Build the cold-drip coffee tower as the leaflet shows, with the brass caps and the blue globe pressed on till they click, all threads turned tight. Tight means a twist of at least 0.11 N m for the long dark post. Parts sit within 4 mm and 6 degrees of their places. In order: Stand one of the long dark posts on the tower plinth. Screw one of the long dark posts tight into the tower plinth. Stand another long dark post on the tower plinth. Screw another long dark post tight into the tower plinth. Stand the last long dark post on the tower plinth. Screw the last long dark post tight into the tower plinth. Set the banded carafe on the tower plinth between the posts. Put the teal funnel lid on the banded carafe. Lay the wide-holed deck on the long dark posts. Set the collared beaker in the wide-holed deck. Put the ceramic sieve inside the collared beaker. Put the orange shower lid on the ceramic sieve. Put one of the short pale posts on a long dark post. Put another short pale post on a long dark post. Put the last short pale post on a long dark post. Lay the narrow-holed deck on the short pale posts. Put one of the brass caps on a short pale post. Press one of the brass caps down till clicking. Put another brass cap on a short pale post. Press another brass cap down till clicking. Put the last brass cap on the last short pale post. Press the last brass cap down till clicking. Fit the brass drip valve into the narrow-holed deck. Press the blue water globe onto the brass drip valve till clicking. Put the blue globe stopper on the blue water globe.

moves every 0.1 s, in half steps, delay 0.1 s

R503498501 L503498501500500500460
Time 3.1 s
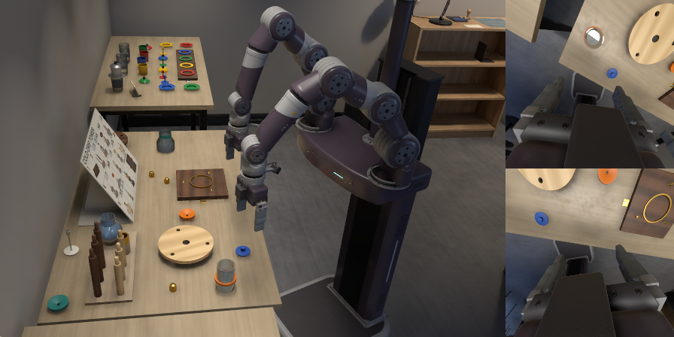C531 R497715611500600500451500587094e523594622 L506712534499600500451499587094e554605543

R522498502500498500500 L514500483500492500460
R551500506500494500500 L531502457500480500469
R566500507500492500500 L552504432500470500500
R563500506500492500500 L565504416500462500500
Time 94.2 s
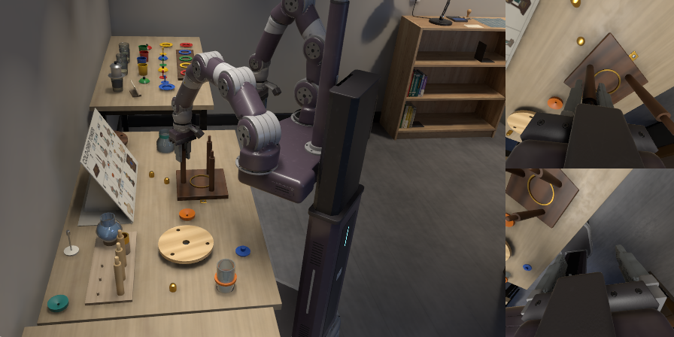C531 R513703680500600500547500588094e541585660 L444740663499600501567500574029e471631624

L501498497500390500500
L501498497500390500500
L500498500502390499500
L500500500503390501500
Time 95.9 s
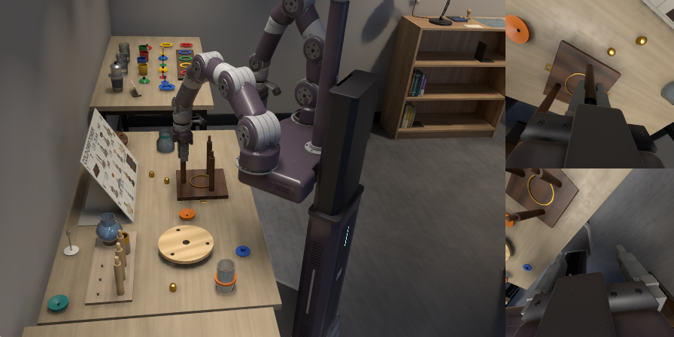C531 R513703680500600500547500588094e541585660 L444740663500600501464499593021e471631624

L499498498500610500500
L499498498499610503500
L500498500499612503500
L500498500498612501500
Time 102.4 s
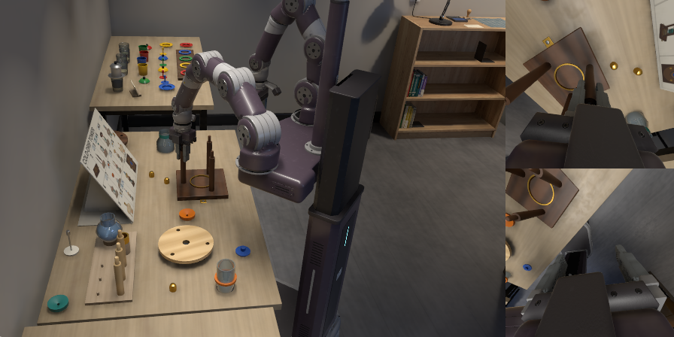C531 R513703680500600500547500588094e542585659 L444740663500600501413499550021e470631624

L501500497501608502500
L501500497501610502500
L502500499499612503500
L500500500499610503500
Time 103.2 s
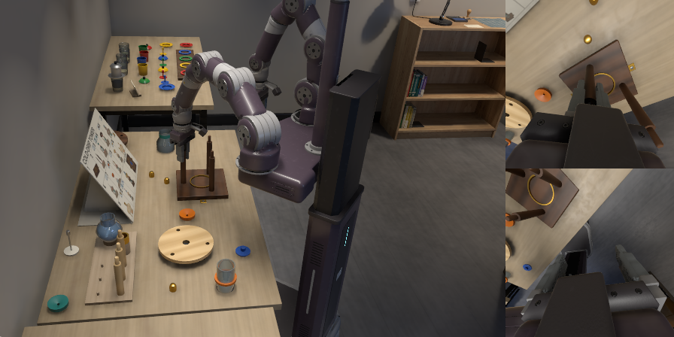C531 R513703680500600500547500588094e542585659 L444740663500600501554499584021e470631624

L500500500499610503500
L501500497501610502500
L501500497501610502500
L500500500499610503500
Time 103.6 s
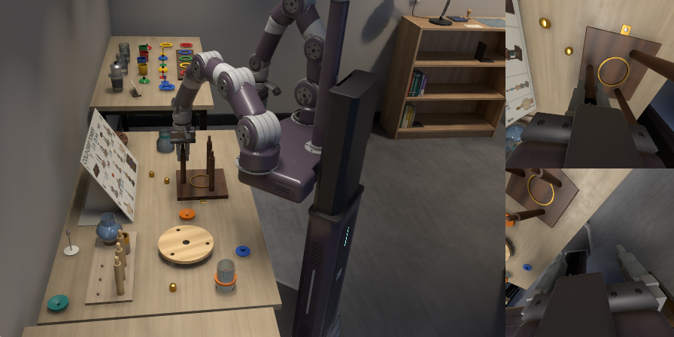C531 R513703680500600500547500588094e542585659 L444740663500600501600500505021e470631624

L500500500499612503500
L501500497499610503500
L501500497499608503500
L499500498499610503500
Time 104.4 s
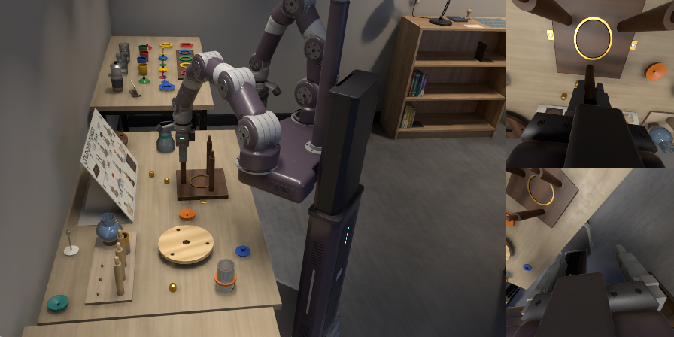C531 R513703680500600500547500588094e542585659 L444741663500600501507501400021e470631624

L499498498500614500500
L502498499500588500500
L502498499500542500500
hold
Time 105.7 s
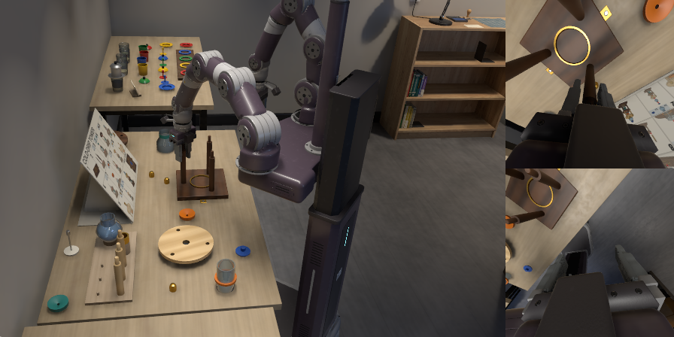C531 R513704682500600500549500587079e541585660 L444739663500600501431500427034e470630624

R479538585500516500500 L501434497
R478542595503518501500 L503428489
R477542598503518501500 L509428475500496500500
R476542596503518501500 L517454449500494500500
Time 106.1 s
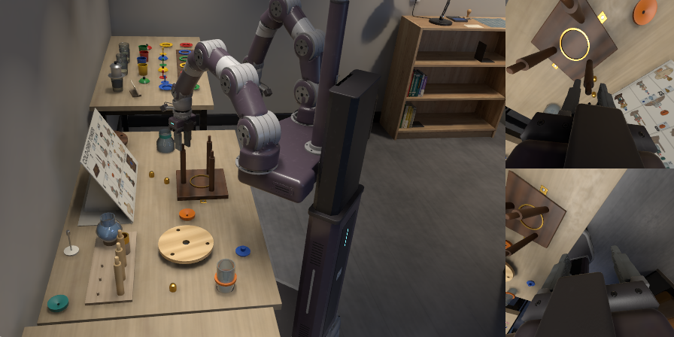C531 R507713701500600499559501581078e532593675 L445725662499600502432501427034e473620620

R477542598503518501500 L528500423500492500500
R475542599503518501500 L532532406499492498500
R475544599503518501500 L533542404499492498500
R475544599504518500500 L531542405500490500500
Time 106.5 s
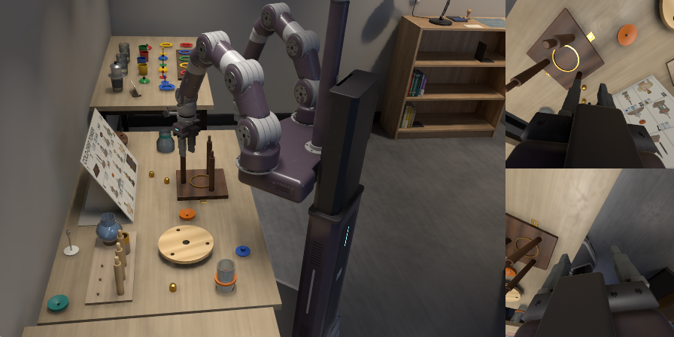C531 R502722723500600498569501572078e526605690 L450726645499600502436501423034e475612613

R475542599504518500500 L534540405498490501500
R476542596503518501500 L533544408497490499500
R477540593503518501500 L529548417499492498500
R480534580503514501500 L521550435500494500500
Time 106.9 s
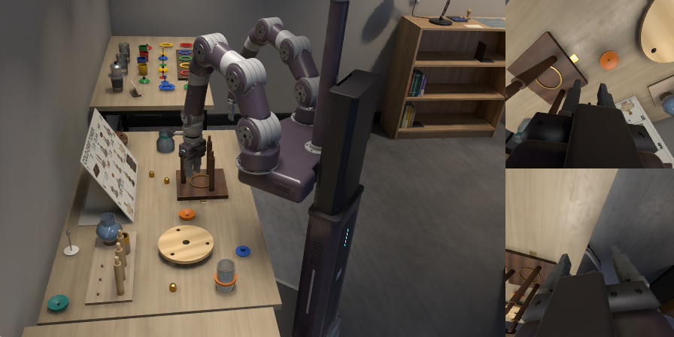C531 R497731741500600499577501563078e523622703 L456734628499600501441500419034e474612608

R485526559503510501500 L513544461500494500500
R490514535503508501500 L506532483
R496504514 L502512492
R499498503
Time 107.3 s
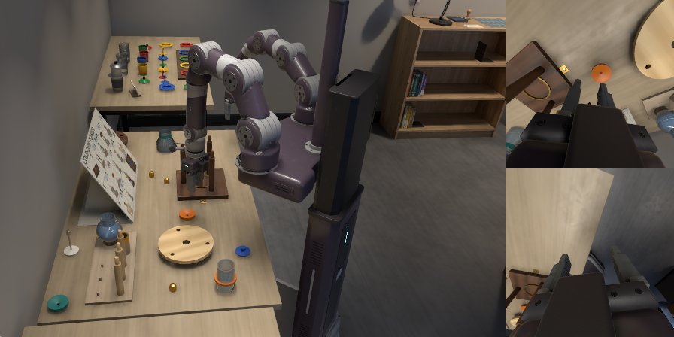C531 R493737755500600499583500556078e521635710 L459744619499600501445500417034e470618607

L501498497
hold
B503500504
B510501516
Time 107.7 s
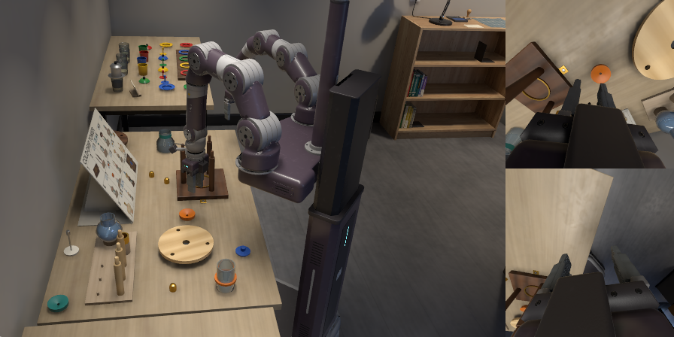C531 R493737755500600500583500556078e521635710 L459744618499600501445500417034e470619607

B521503533
B531504549
B537505559
B540506564
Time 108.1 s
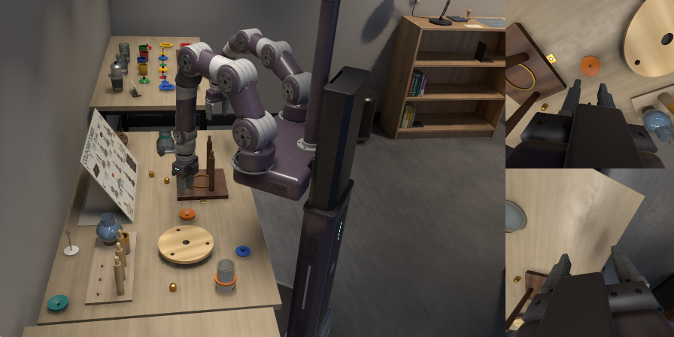C531 R472737753500600500577500564078e503635711 L451744613499600501453500412034e461619603

B539507563
B535506557
B528504545
B519502530
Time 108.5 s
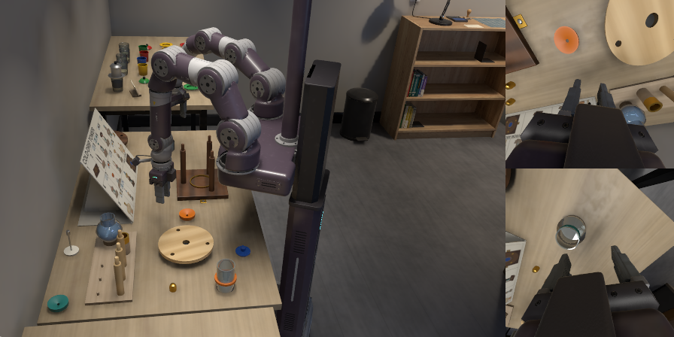C531 R423737740501600500563500578078e467635706 L431745599499600501471501404034e446619593

B508501513
hold
hold
hold
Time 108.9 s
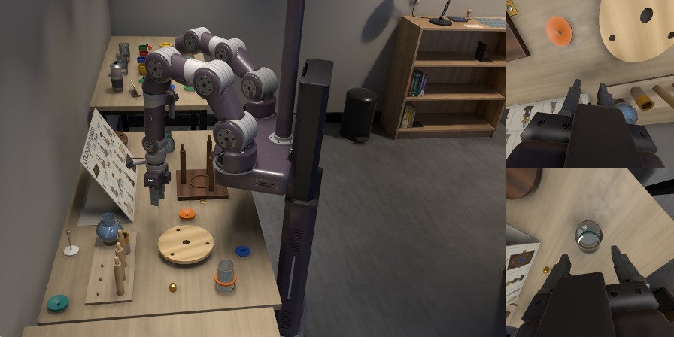C531 R415737737500600500560500580078e457634703 L429744596499600501475501403034e442618589

hold
hold
hold
hold
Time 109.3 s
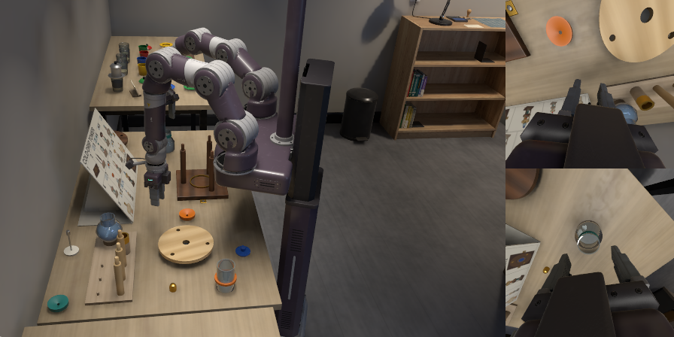C531 R415737737500600500560500580078e457635703 L428745596499600501475500403034e442619589

hold
hold
R501512497
R501524497
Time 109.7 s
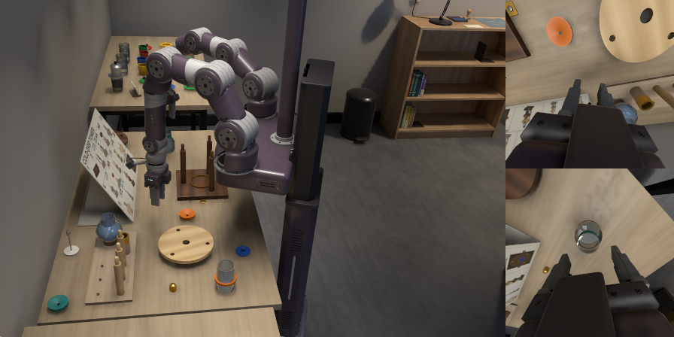C531 R415737737500600500560500580078e457635703 L429744596499600501475500403034e442619589

R501526497
R503520496
R503512496
hold
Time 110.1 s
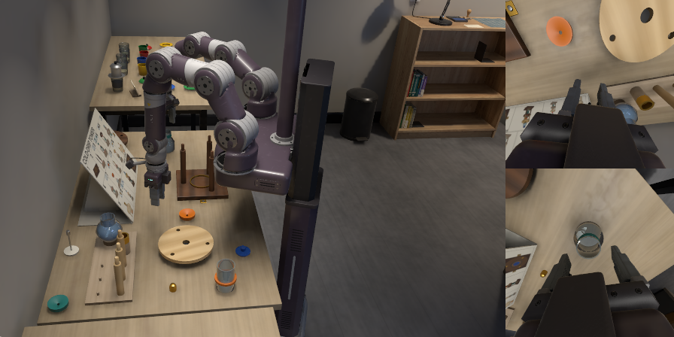C531 R415743736500600500560500580078e456639704 L429744597499600501475500403034e442619589

hold
hold
R500518496
R497538495
R498542497
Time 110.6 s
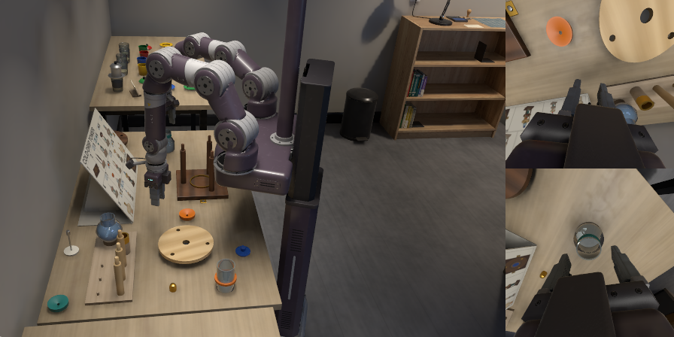C531 R415744737500600500560500580078e456641704 L429744596499600501475500403034e442619589

R501534497
R503526496
R501518497501500502473
R502508499
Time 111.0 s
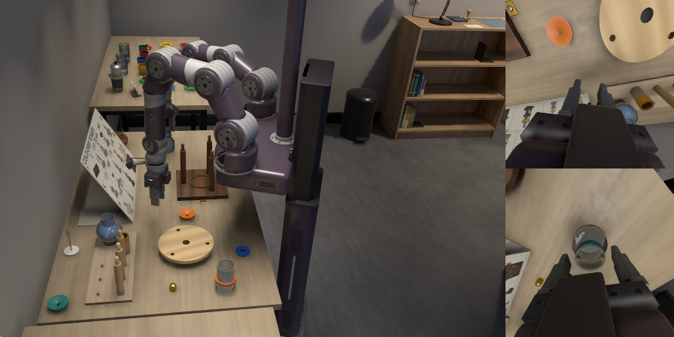C531 R415753736500600500560500580078e455648705 L429744597499600501475500403034e442619589

R502502499
hold
hold
hold
R510470485
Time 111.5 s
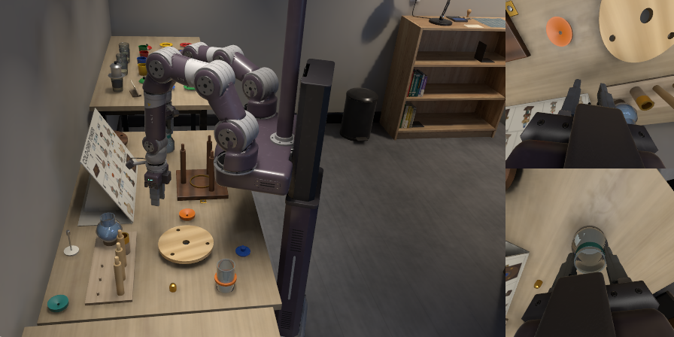C531 R415755736500600500560500580053e455649705 L429744596499600501475500403034e442619589

R521442468
R536424446
R549422424
R553422415
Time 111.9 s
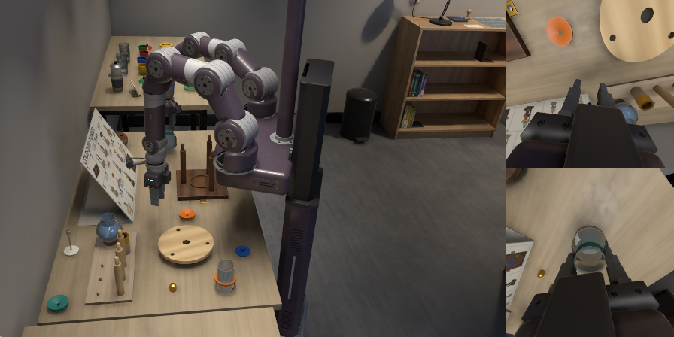C531 R419745730500600500560500580053e456636701 L429744597499600501475500403034e442619589

R555424414
R556426416
R556426416
R555424414
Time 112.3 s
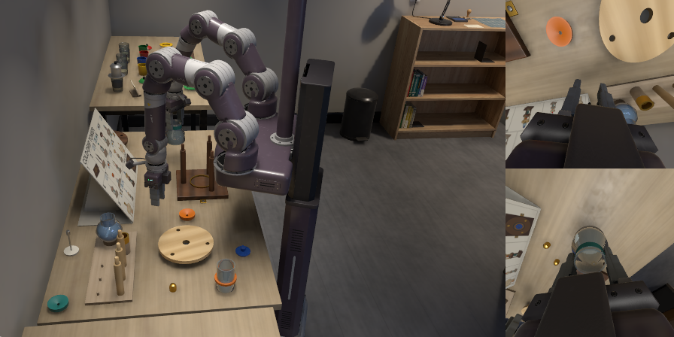C531 R430732714499600501560500580053e464614691 L429744596499600501475500403034e442619589

R557426413
R556426416
R556426416
R555426414
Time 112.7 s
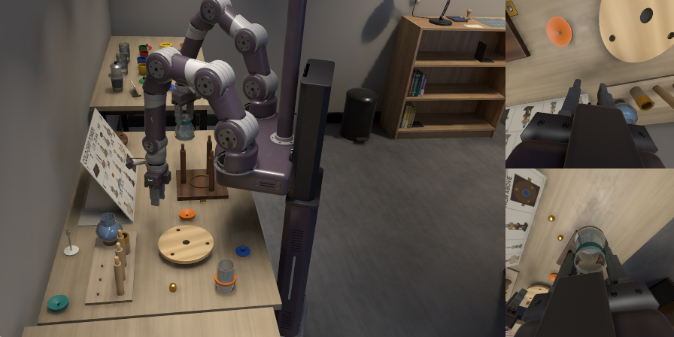C531 R443714694499600501560500580053e475597677 L429744596499600501475500403034e442619589

R555430414
R559446412
R559474412
R545530433e498502480
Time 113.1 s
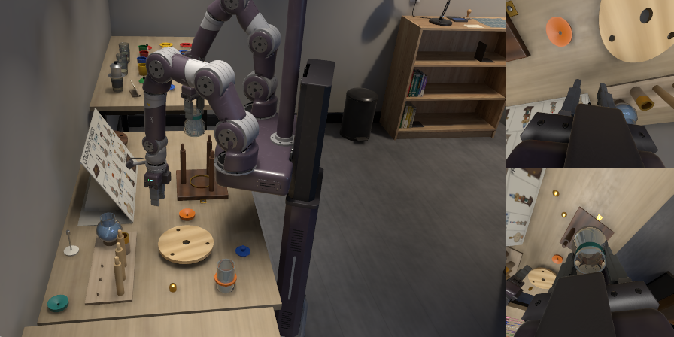C531 R454701678499600501560500580053e493585663 L429744596499600501475500403034e442619589

R528582459e429532505
R513610482
R503618494
R501614497e379592526 Le502500499
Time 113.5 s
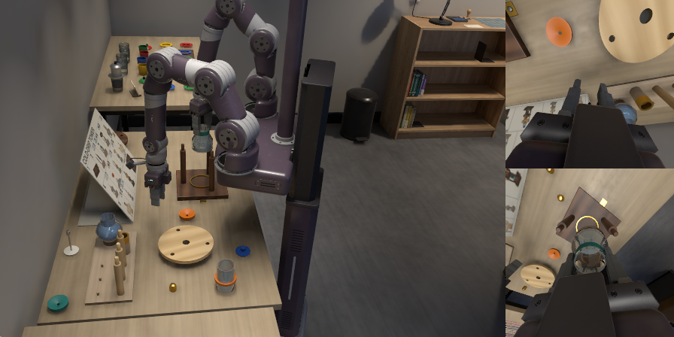C531 R462712666500600501560500580053e482591662 L429744596499600501475501403034e442619589

R503608498e392600524
R504586500
R503560498
R502528499
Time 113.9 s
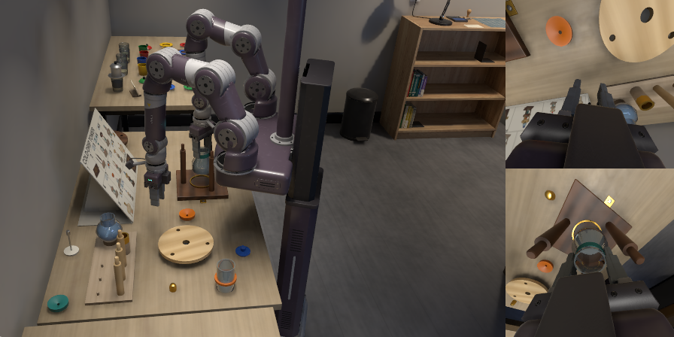C531 R462738666501600500560500580053e461611667 L429745596499600501475501403034e442619589

R502508499
hold
hold
R500504491501500502500
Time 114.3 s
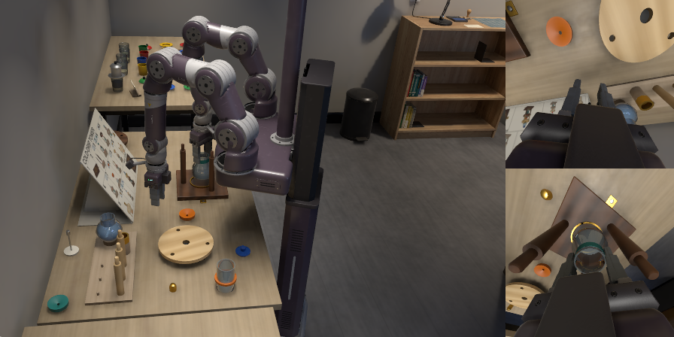C531 R462743666500600500560500580053e458616667 L429744596499600501475501403034e442619589

R497512486502498503500
R497514490
R500514496
R502512499
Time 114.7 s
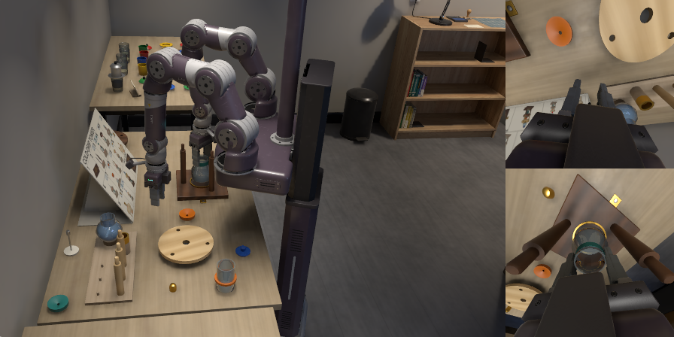C531 R462745664499600501559500581053e457618665 L429744596499600501475501403034e442619589

R503512501
R502512499
R502512499
R502508499
